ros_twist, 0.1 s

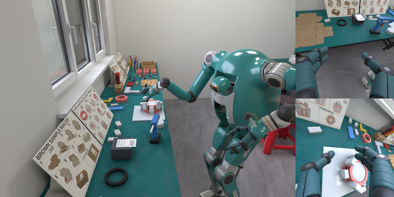R 501 -416 197, 48 -64 -60, -38 -77 52, 50, tips 0 -34 146, 12 33 146, -12 33 147. L 394 370 266, 63 -46 -62, -58 -82 1, 83, tips 0 51 145, 12 -49 146, -12 -49 147. Base. Camera 939 892 761, -31 -87 -39, -93 36 -4

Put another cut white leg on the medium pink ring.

right_twist: {linear: {x: 0.000, y: 0.000, z: 0.000}, angular: {x: 0.00, y: 0.00, z: 0.00}}
right_gripper: {position: 0.050}
right_thumb: {thumb_x: 0.000, thumb_y: 0.000, thumb_z: 0.000}
right_index: {index_x: 0.000, index_y: 0.000, index_z: 0.000}
right_middle: {middle_x: 0.000, middle_y: 0.000, middle_z: 0.000}
left_twist: {linear: {x: 0.000, y: 0.000, z: 0.000}, angular: {x: 0.00, y: 0.00, z: 0.00}}
left_gripper: {position: 0.083}
left_thumb: {thumb_x: 0.000, thumb_y: 0.000, thumb_z: 0.000}
left_index: {index_x: 0.000, index_y: 0.000, index_z: 0.000}
left_middle: {middle_x: 0.000, middle_y: 0.000, middle_z: 0.000}
cmd_vel: {linear: {x: 0.054, y: -0.098}, angular: {z: 0.61}}
